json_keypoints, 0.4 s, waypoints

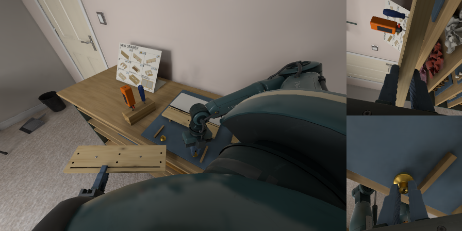R 222 -291 49, -16 8 -98, -42 -91 -1, 13. L 385 43 74, 77 -64 1, 1 0 -100, 18. Base. Head -40 46. Camera 92 -52 548, 53 -45 -72, -64 -77 0
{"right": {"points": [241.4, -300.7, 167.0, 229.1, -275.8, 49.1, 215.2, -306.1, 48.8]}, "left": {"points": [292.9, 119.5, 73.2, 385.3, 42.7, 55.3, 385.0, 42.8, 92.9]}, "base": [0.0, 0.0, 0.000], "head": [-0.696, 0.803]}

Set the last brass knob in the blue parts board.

{"right": {"points": [240.2, -301.4, 161.2, 225.4, -282.4, 43.2, 216.9, -300.7, 43.0]}, "left": {"points": [292.7, 119.5, 73.3, 385.1, 42.7, 64.9, 384.9, 42.9, 85.5]}, "base": [-0.1, 0.1, 0.000]}
